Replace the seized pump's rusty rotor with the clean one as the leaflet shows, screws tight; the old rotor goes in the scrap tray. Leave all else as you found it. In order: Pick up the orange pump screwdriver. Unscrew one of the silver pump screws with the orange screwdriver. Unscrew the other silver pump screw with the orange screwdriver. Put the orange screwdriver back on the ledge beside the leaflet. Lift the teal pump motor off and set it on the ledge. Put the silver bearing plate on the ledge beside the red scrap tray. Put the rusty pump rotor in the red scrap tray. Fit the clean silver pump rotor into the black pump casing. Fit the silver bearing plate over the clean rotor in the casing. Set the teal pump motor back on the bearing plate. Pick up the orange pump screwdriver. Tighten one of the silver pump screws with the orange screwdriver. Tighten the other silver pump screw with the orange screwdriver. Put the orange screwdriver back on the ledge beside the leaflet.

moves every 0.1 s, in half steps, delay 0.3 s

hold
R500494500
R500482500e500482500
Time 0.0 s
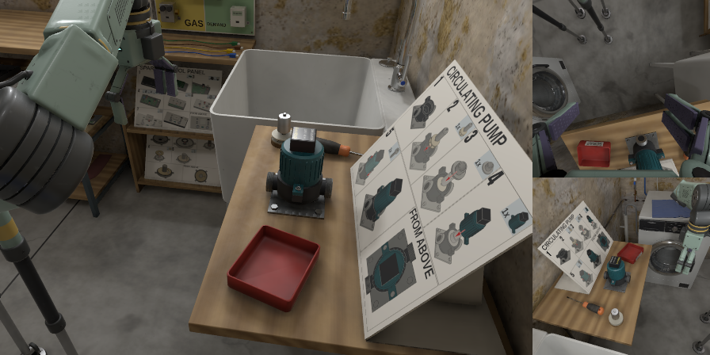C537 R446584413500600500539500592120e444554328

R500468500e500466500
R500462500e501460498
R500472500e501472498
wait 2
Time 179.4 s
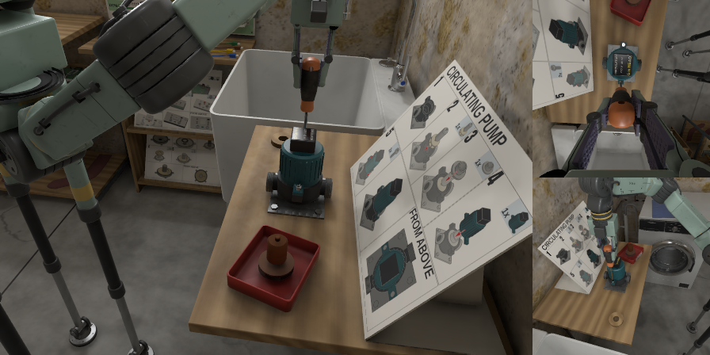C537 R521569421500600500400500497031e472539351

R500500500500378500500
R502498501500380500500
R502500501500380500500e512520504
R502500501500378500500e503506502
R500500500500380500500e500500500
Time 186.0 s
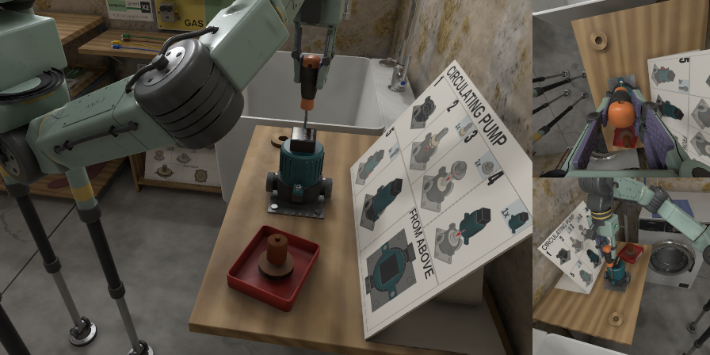C537 R521569421500600500600500501031e479550353

R498498499500378500500e498500499
R498498499500378500500e498500499
R497500500500378500500e500500500
R500502500500388500500e500500500
R500508500500428500500
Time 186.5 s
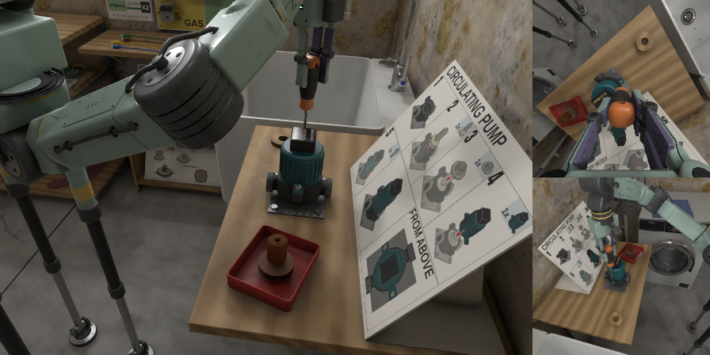C537 R521569421500600500555500583031e479550352

R500512500500478500500
R500510500500542500500
R500506500500590500500
R502506501500614500500
R503506500502618501500e474458497
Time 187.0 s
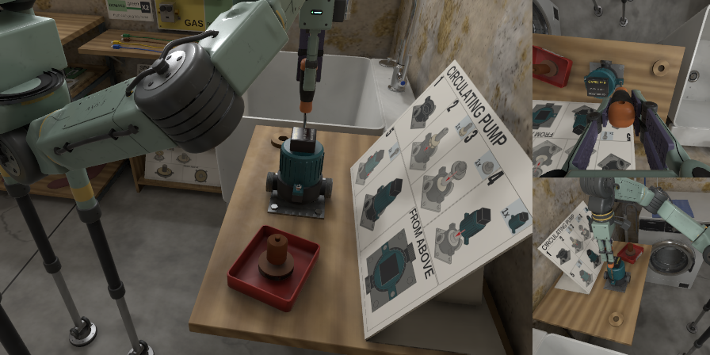C537 R521571421500600500516500599031e479550352

R503506500502618501500
R501506498500622500500e487482497
R501506498499618502500e500502500
R501506498499620502500e502502501
R501506498499620502500e501504498
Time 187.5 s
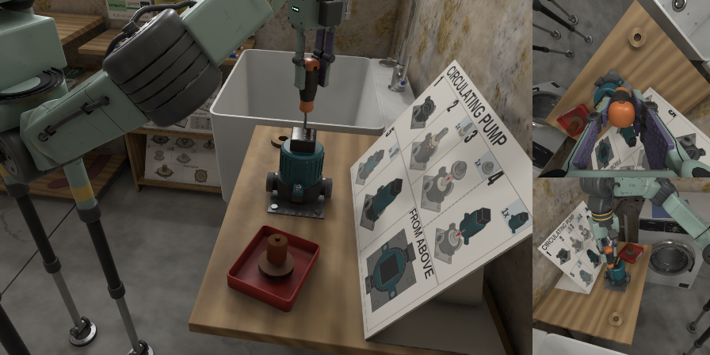C537 R521571421501600500593499537031e473541351

R498506499499620502500e498498499
R498506499500620503500e501504498
R498506499500620503500e500502497
R498506499500620503500e503504500
R499506502500620503500e503504500
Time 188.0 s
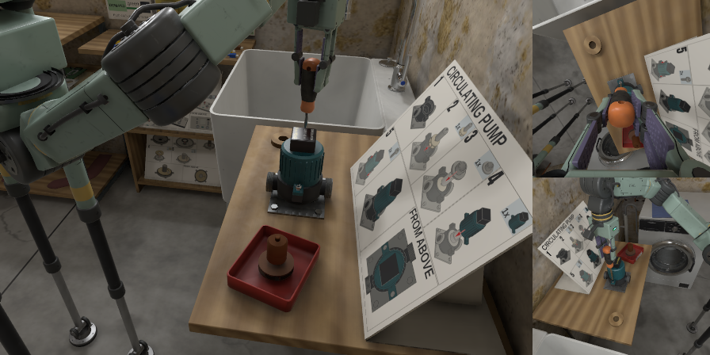C537 R521571421501600500578499437031e473541351

R499506502500622503500e500500500
R499506502502622501500e503504500
R499506502503618502500e500502497
R499506502503622502500e502506497
R502506501502620501500e501506496
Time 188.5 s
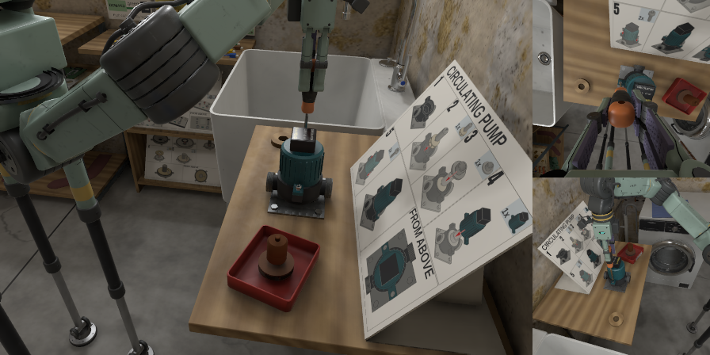C537 R521571421501600499484499401031e473541351

R502506501502612501500e502506497
R502506501502574501500
R500506500503534500500
hold
R502506501
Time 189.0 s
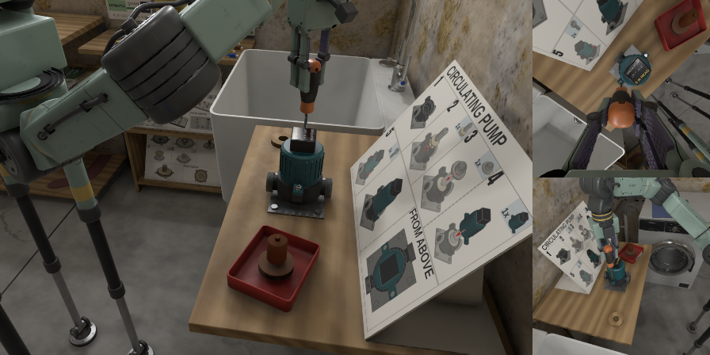C537 R521571421500600499411500455031e473541351

R502504501
R502494501
R503484500502496501500
R512476497502458501500
R522474495501416498500
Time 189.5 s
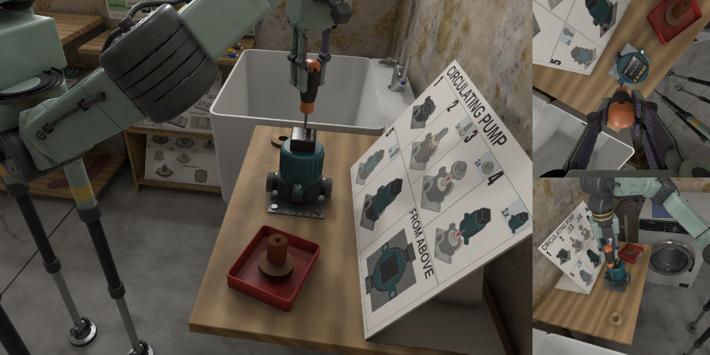C537 R521571421500600499410499456031e473541351

R530492488501392498500
R532502485500384500500
R531504481498382499500
R529504477500378497500e508516499
R525506469500380500500e497504490
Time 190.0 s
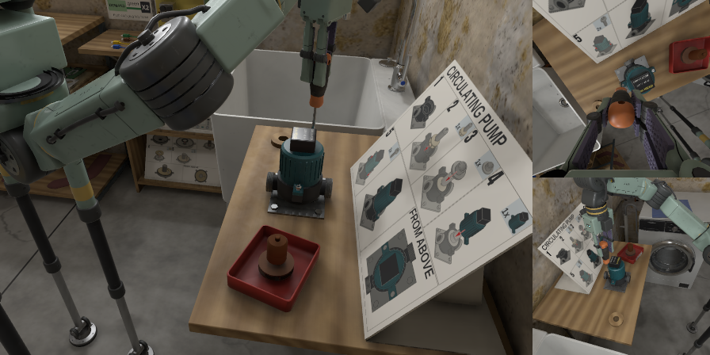C537 R527567418499600500470500404031e478546354

R523506462500382500500e492502484
R519508457500380500500e492506478
R513508454501382498500e488506473
R503504451500382500500e484502469
R495502452500380500500e481502467
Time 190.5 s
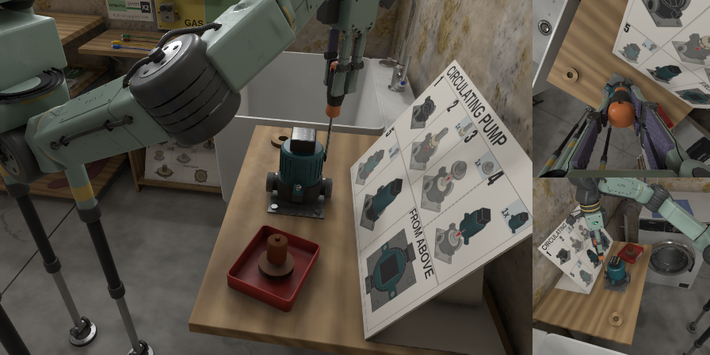C537 R533569410500600500562500421031e478549351

R485498458500380500500e481502467
R479496463500380500500e476500466
R470492471500382500500e474492469
R463490476500382500500e471490469
R457488481500380500500e472492470
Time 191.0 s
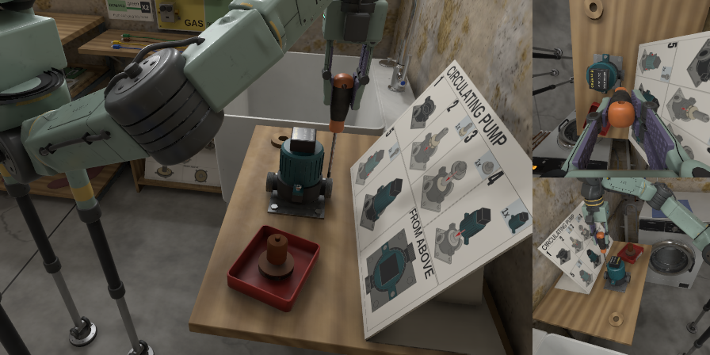C537 R531569399500600500599500516031e473549342

R451490484499382502500e471494472
R453496491499394502500e476498476
R461502495500412500500e482504478
R475502496500444500500e490504484
hold
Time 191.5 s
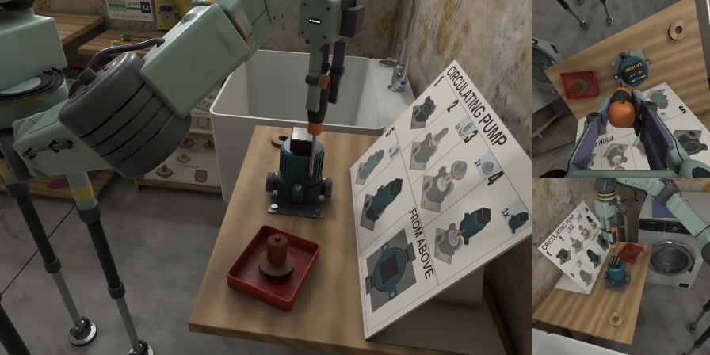C537 R520567394500600500538500593031e466548335

hold
hold
hold
R500500500500500500500
hold
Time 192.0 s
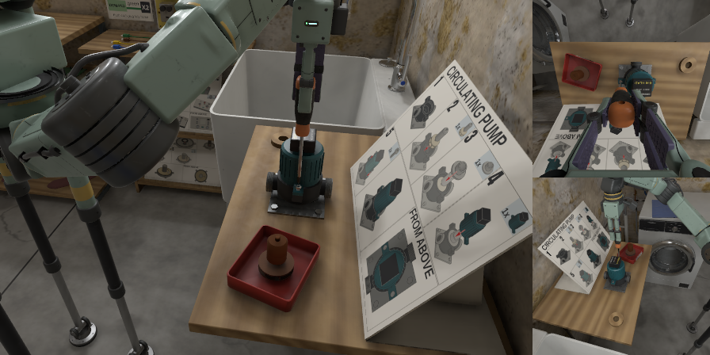C537 R517568393500600500514500599031e464548333

hold
hold
hold
R500504500
R500510500
R500512500
R500512500
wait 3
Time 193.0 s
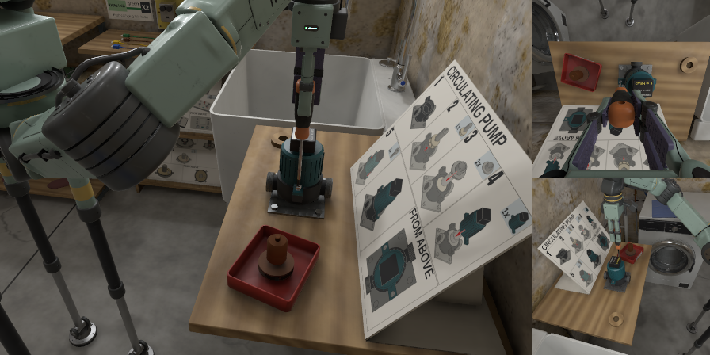C537 R517569393500600500514500599031e464549332

R500506500502548501500
R502506501502596501500
R502506501502622501500
R503506500500622500500
R503506500500626500500e479474504
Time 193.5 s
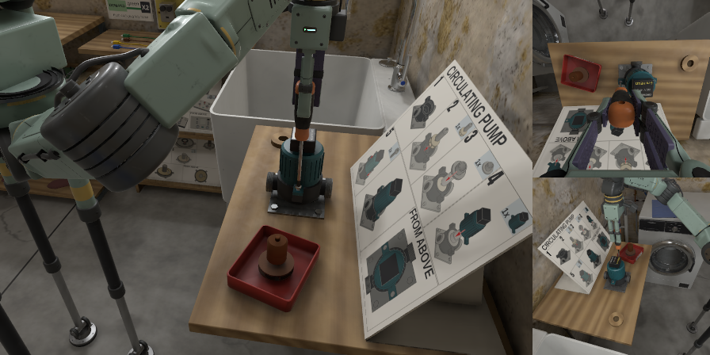C537 R517570393501600500536500593031e462546332

R503506500500626500500e496496502
R503506500499624502500e503504500
R501506498502624501500e498500499
R500506497502626501500e500502497
R500506497502626501500e502506497
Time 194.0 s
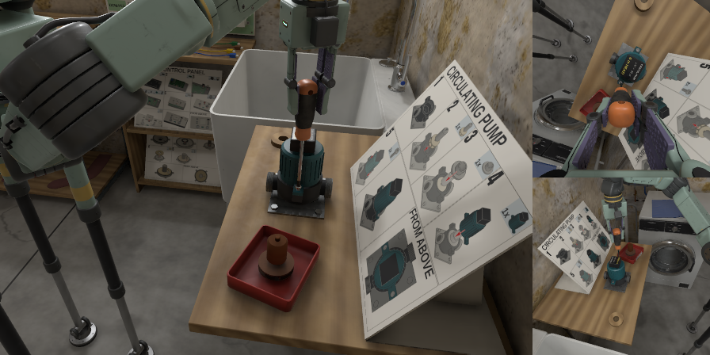C537 R517570394501600500599499513031e458541333

R500506500500622503500e501502498
R500506500500624503500e502502501
R500506500500624503500e504506498
R500506500502624501500e501504498
R499506502502624501500e500500497
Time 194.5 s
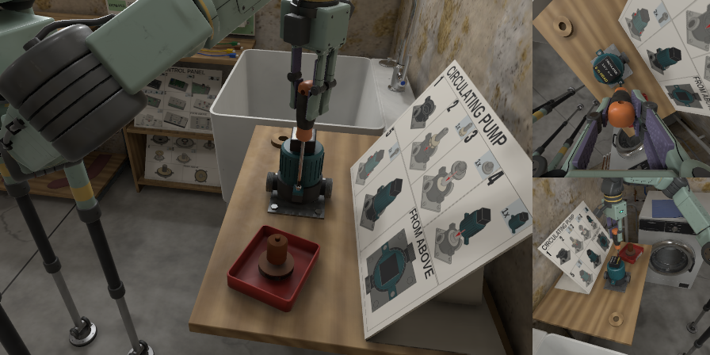C537 R517570393501600500556499417031e458540333

R499506502502624501500e502506497
R499506502502624501500e502506497
R500506500502624501500e498502499
R500506503502622501500e501504498
R502506501503622500500e502508497
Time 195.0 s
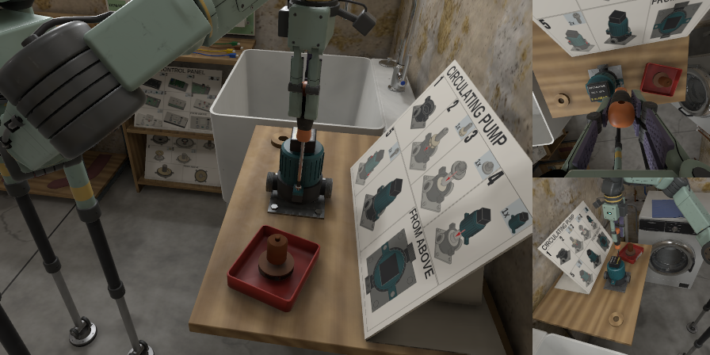C537 R517570393501600499451500413031e458541333

R502506501503624500500e497498498
R502506501503618500500
R502506501503576500500
R502506501501532498500
hold
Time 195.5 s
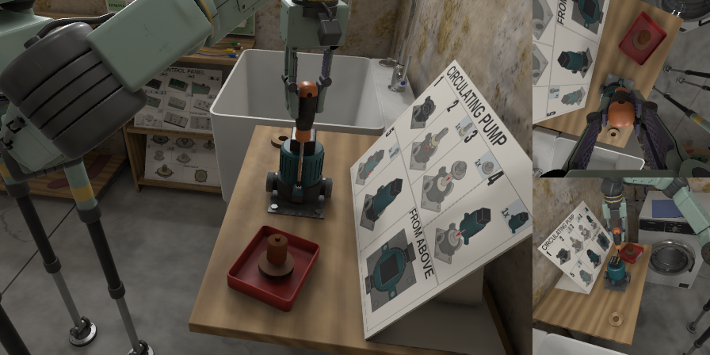C537 R517570393500600500401500512031e457539333

hold
R502498501
R502492501501492498500
R500490500501452498500e517522495
R498494499501408498500e529542490
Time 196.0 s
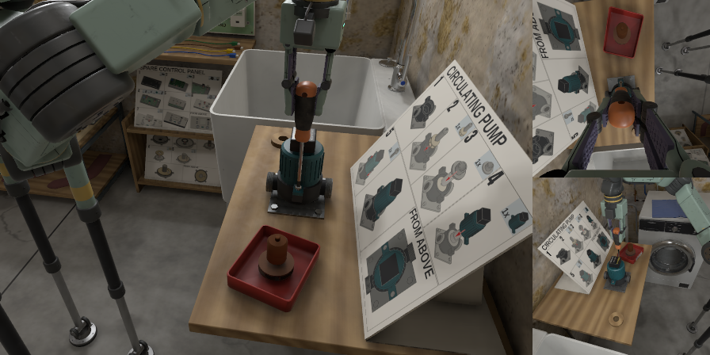C537 R517570393500600500403500526031e455537334

R500500497500384500500
R501502498499382502500
R502500501500380500500
R502500501500378500500e524530501
R503500500500376500500e512512502
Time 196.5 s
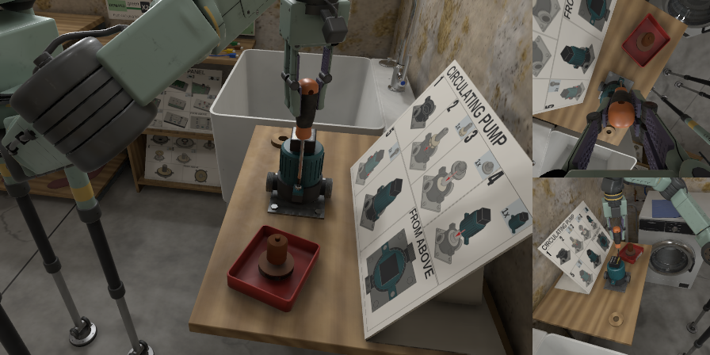C537 R517569393500600500417500444031e461546332

R502500501498378499500e503500502
R502500501500378500500e499498502
R502500501500378500500e500500500
R500500500500380500500e500500500
R499500502501382498500e500500500
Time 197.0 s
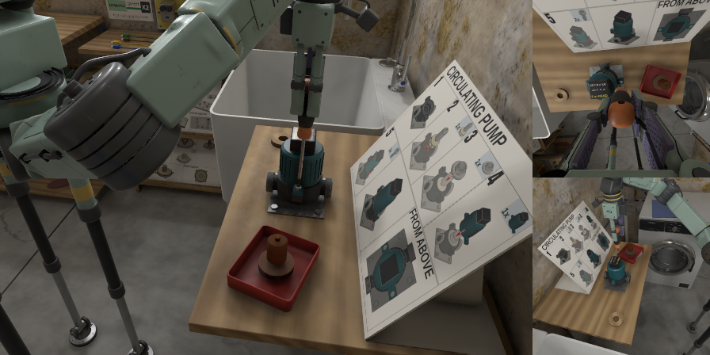C537 R517569393500600500513500401031e465549333

R499500502500380500500e500500500
R500498503500378500500e502500501
R500500503500378500500e502500501
R499500502500380500500e500500500
R497500500500378500500e498500499
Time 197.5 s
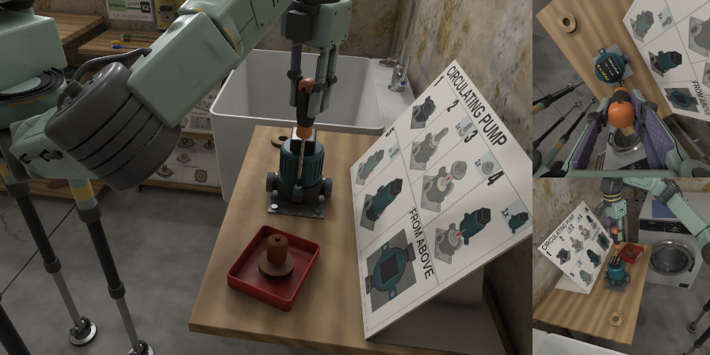C537 R517569393500600500593500464031e465549333

R497498500500380500500e498500499
R500498500500380500500e500500500
R500500500500376500500e500500500
R497500500500376500500e498500499
R497502500500386500500e498500499
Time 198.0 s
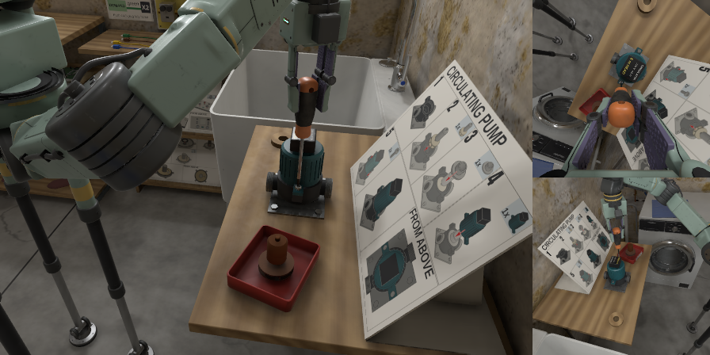C537 R517568394500600500583500556031e465549333

R498506499500426500500
R500512500500480500500
R502510501500544500500
R502506501500592500500e473464499
R503506500500616500500
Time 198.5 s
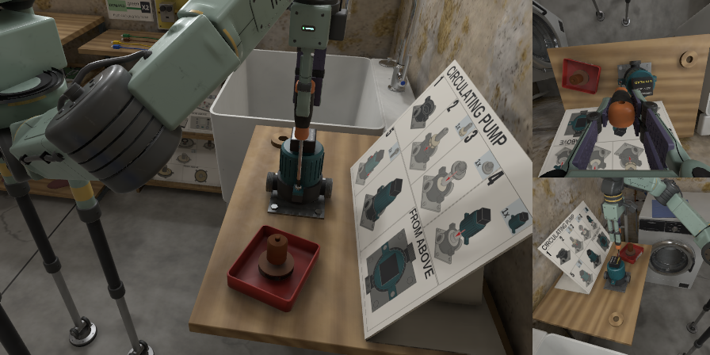C537 R517570393500600500522500598031e465550332

R503506500500624500500
R501506498500624500500e480476502
R501506498500626500500e493494499
R502506497500624500500e498500499
R502506497500624503500e500500500
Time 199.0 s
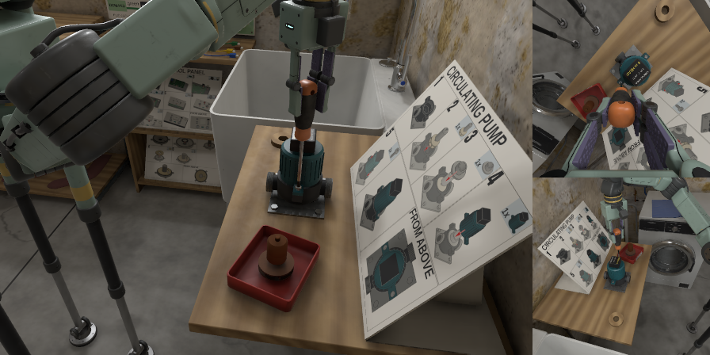C537 R517570394500600500592500539031e458541333

R501506498499624502500e503504500
R500506500499624502500e501502498
R498506499499624502500e498500499
R498506499502624501500e502506497
R498506499502622501500e504508498
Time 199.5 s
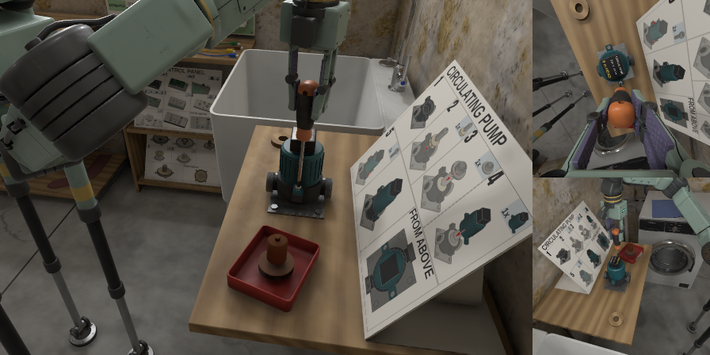C537 R517570393501600500570499429031e458541333

R500506500500622503500e500502500
R499506502500622503500e503502500
R499506502502624501500e504506498
R499506502502622501500e498500499
R502506501502624501500e498500499
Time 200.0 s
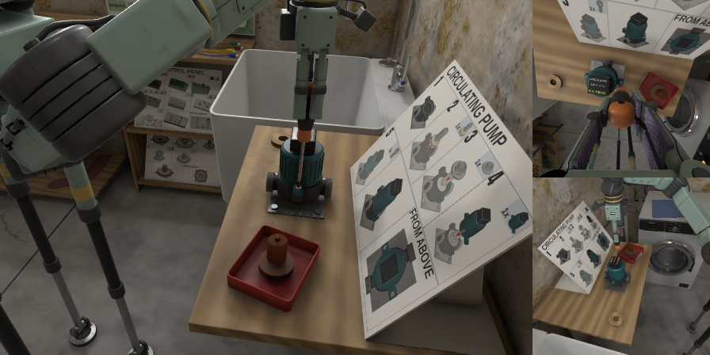C537 R517570393501600499480499402031e458541332

R502506501502622501500e500502497
R502506501503622500500e498502499
R502506501503622500500e500506497
R502506501503616500500e493494499
R502506501501574498500
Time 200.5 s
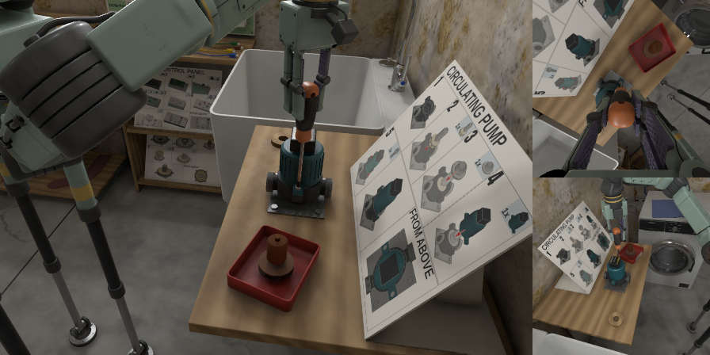C537 R517570393500600499402500482031e458540333

R502506501501532498500
hold
hold
R502498501
R502492501501494498500
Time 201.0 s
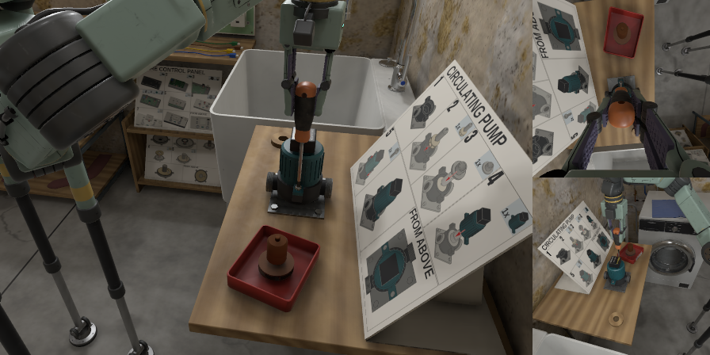C537 R517570393500600499403500526031e456538333

R501490498501452498500
R500494497501408498500
R500500497500384500500e537550491
R500502500499378502500
R502500501499380502500
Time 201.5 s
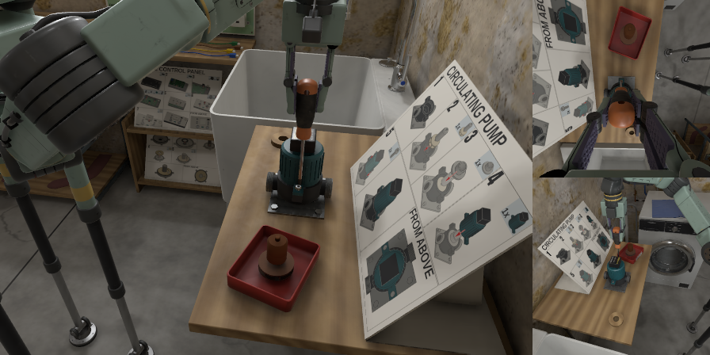C537 R517569393501600500400501494031e458542332

R502500501500380500500e516518502
R502500501500380500500e502502501
R500500500500382500500e499498502
R502500501500378500500e502500501
R502500501500376500500e500500500
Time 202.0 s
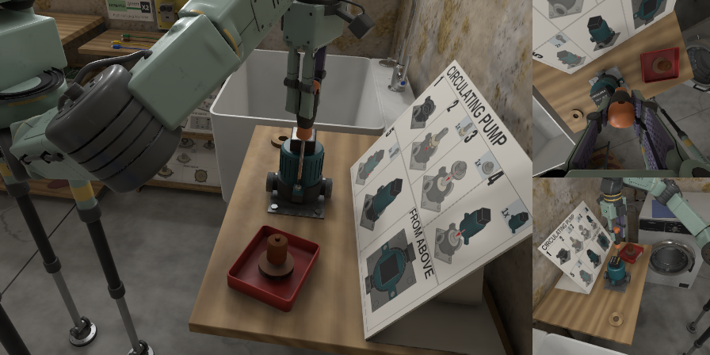C537 R517569393500600500468500405031e465549332

R502500501501376498500e500500500
R500500503501380498500e500500500
R499498502500380500500e500500500
R499498502500378500500e500496503
R499500502500378500500e500500500
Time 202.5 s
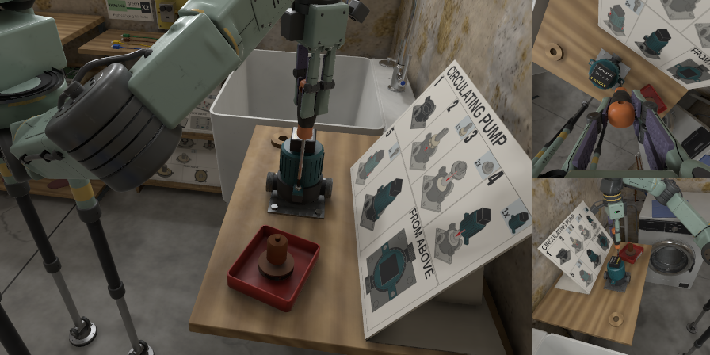C537 R517569393500600500569500427031e465550332

R499500502500380500500e500500500
R499500502500378500500e500500500
R497500500500378500500e500500500
R498500499500378500500e498500499
R498500499500378500500e498500499
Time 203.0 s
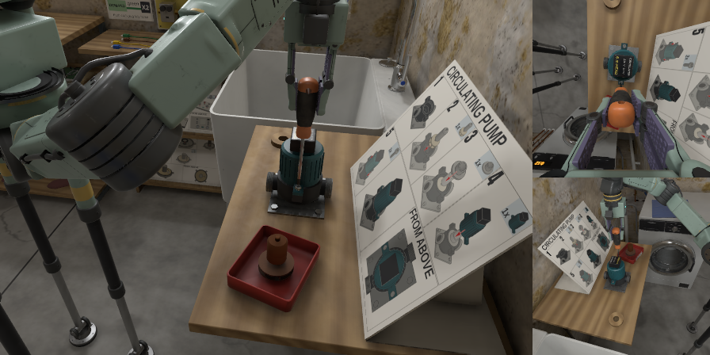C537 R517569394500600500599500516031e465549333

R498498499500378500500e498500499
R498500499500386500500e498500499
R500508500500428500500
R500514500500480500500
R502510501500542500500
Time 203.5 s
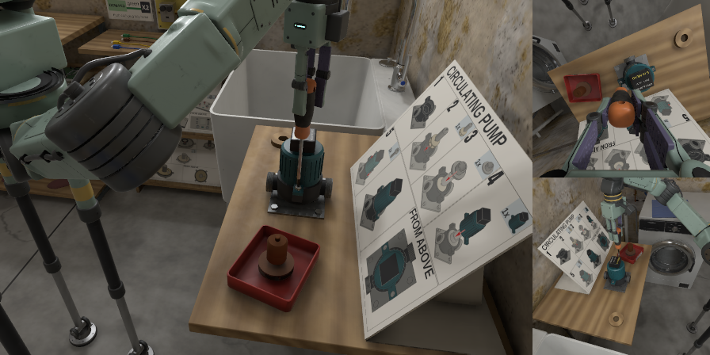C537 R517569393500600500533500595031e465550332

R502506501500592500500e473464499
R502506501500618500500
R503506500500622500500
R503506500500624500500e480474502
R501506498499626502500e494494501
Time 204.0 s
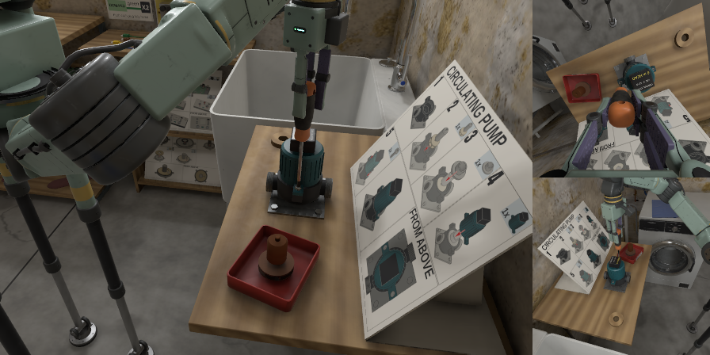C537 R517570394500600500567500574031e461545332

R501506498499624502500e497498500
R501506498499622502500e500502500
R501506498499624502500e504506498
R500506497500624503500e501504498
R500506497500626503500e498500499
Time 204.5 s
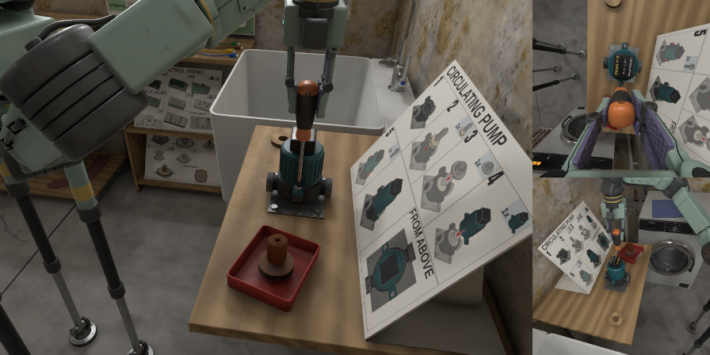C537 R517570393501600500597499475031e458541333

R498506499500622503500e502506497
R499506502500622503500e506506499
R499506502500624503500e500500500
R499506502502626501500e498500499
R499506502502622501500e498500499
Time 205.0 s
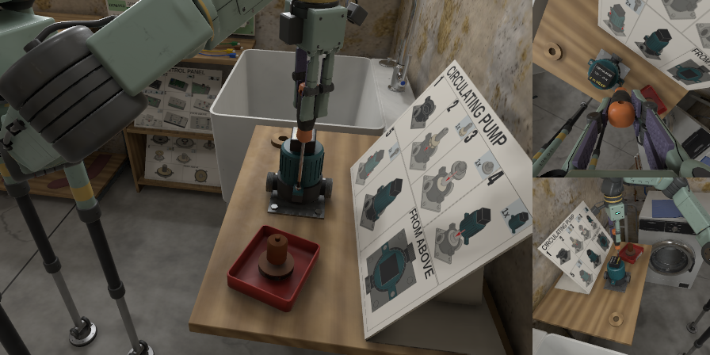C537 R517570393501600500524500403031e458541332

R499506502502624501500e498502499
R499506502502624501500e502506497
R500506503502622501500e504508495
R502506501503622500500e500502497
R502506501503624500500e500506497
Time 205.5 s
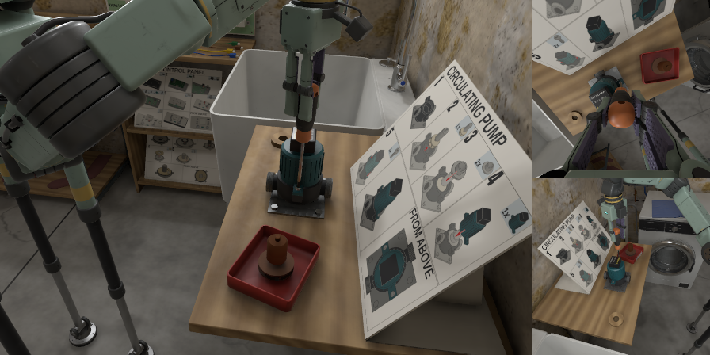C537 R517570393501600499425500434031e458541333

R502506501503616500500
R503506502503576500500e491492498
R502506501
hold
R502506501501502498500
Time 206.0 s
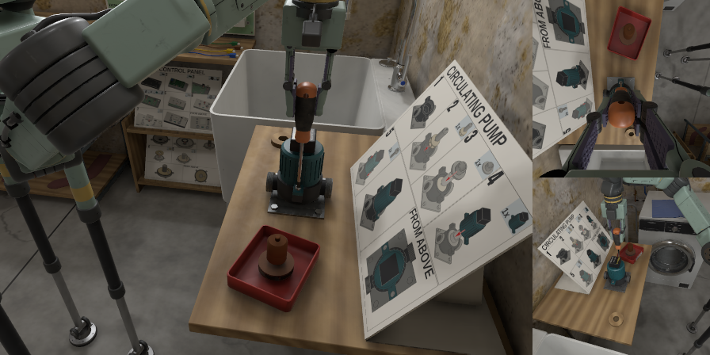C537 R517570393500600499403500523031e457539333

hold
hold
R503498500
R503492500503494500500
R501490498501454498500
R498494499501408498500
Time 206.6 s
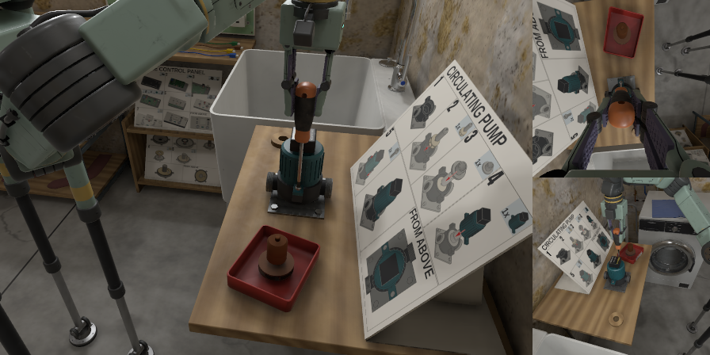C537 R517570393500600499403500525031e457539333

R498500499500384500500
R501500498499380502500e538550500
R503500500498380499500e532538502
R502500501500380500500e516520502
R502500501500380500500e505500504
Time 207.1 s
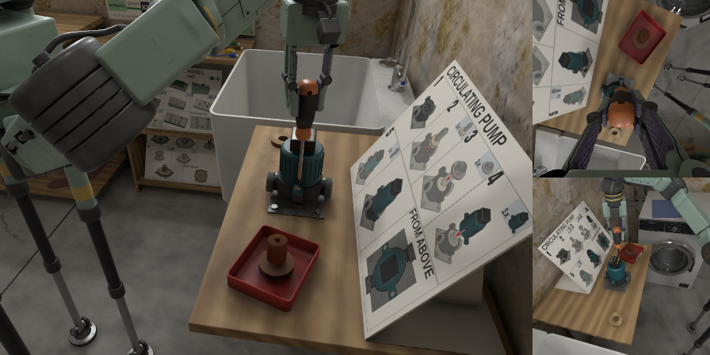C537 R517569393500600500412500452031e463547332

R502500501500378500500e502500501
R502500501500380500500e502500501
R500500503500380500500e502500501
R500500503500380500500e500500500
R500500503501380498500e500500500
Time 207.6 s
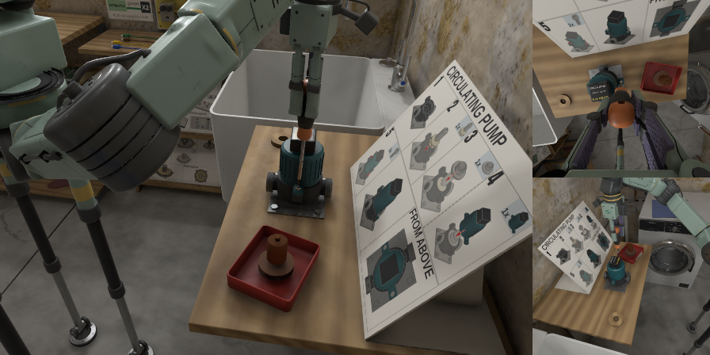C537 R517569393500600500501500400031e465550332

R499500502500378500500e500500500
R499500502500380500500e500500500
R499498502500378500500e500500500
R499500502500380500500e500500500
R499500502500378500500e500500500
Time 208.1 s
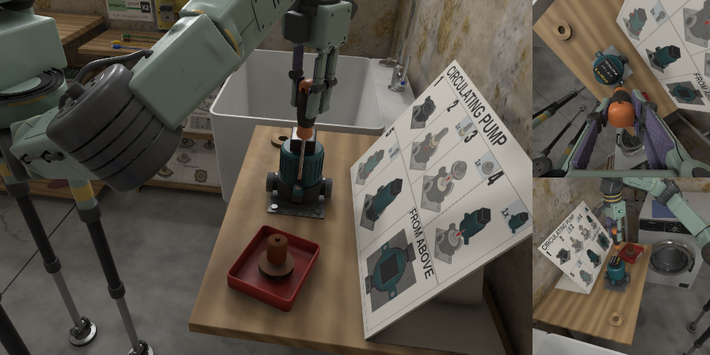C537 R517569393500600500583500445031e465550333

R497500500500380500500e498500499
R498498499500380500500e498500499
R498498499500380500500e498500499
R498500499500378500500e498500499
R497502500500384500500e498500499
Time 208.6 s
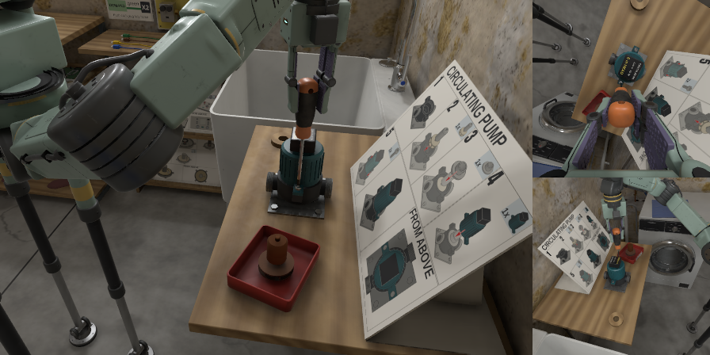C537 R517569394500600500588500547031e465550332

R498506499500426500500
R500512500500478500500
R502510501500544500500
R502506501500592500500e473464499
R503506500500616500500
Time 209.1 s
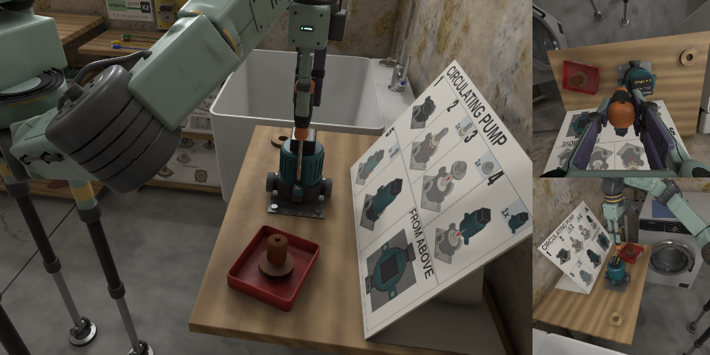C537 R517570393500600500521500598031e465551332

R503506500500620500500
R503506500500622500500e482476504
R503506500500626500500e494494501
R501506498500624500500e498500499
R501506498502622501500e500502497
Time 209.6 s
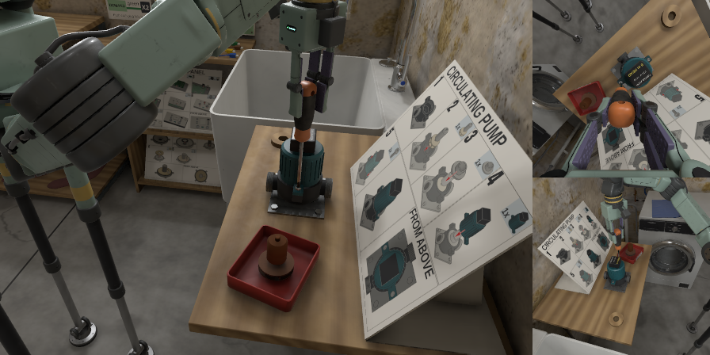C537 R517570394500600500587500549031e458541333

R501506498500622500500e502506497
R501506498500624503500e503504500
R501506498500624503500e500500500
R498506499502624501500e497500498
R498506499500624500500e496498499
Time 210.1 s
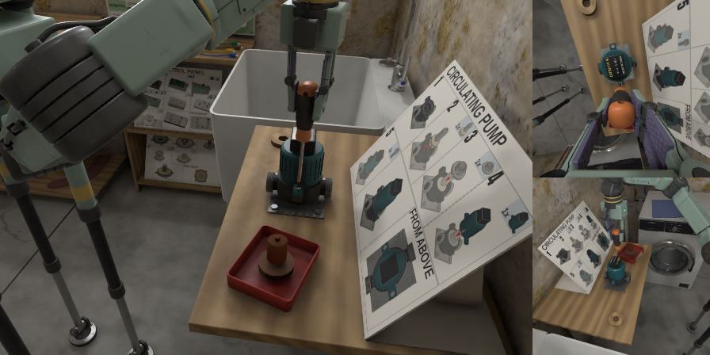C537 R517570393501600500584499446031e458541332

R499506502500622503500e500500500
R500506500500622503500e506506499
R499506502502624501500e504504498
R499506502502624501500e500502497
R499506502502624501500e501504498
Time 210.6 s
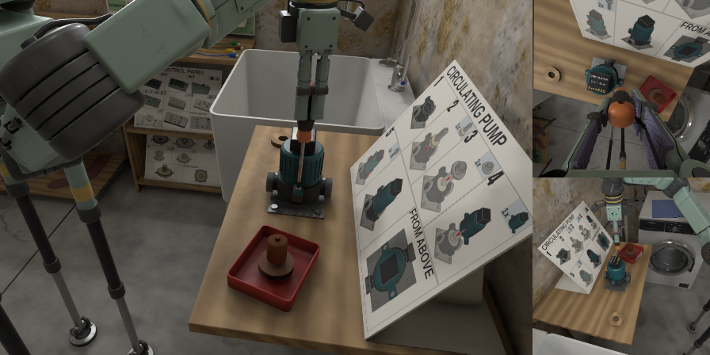C537 R517570393501600499480500402031e458541332

R502506501502622501500e504508498
R502506501502622501500e500502500
R502506501502624501500e498500499
R500506503501614498500e494494498
R502506501501574498500
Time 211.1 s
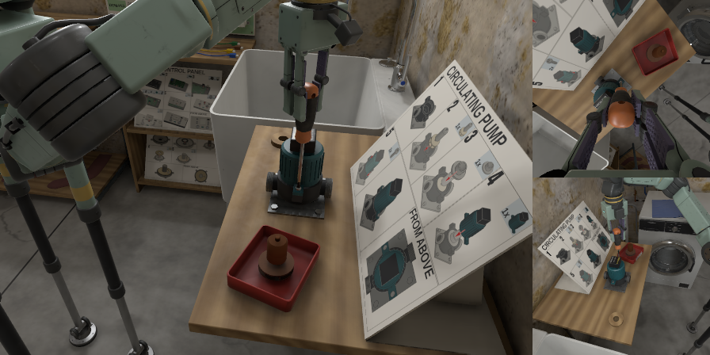C537 R517570393500600499408500462031e458541333

hold
hold
hold
R502498501501502498500
R502492501501494498500
